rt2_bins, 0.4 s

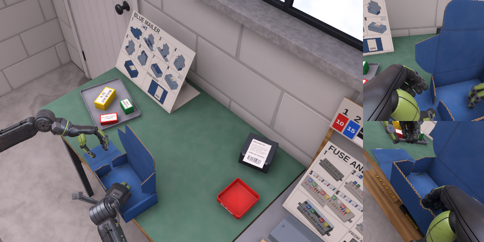R 436 45 868, -5 23 -97, 90 43 6, 77, tips 15 2 125, 21 92 126, 4 95 126, -13 92 121, -28 94 108. L 499 209 947, 0 -65 -76, -99 9 -7, 37, tips 15 -21 124, 21 -72 125, 4 -73 126, -13 -73 122, -27 -75 109. Base. Camera 236 -541 2012, 43 47 -77, 74 -67 0

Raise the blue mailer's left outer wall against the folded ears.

0 128 128 128 128 128 128 49 128 128 128 128 128 128 128 123 128 128 128 128 128 128 128 128 129 128 128 128 128 157 128 128 128 128 128 128 128 128 128 128 128 128 128 128 128 128 128 128
